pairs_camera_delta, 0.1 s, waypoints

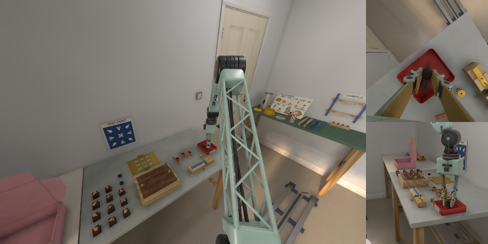R 242 214 1164, 0 88 48, -20 47 -86, 30. Camera 801, 0 -88 -48

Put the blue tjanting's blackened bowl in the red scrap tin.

position x=+0 y=+14 z=+8 rotation rx=+0.6 ry=-0.3 rz=-0.1 grip=-4
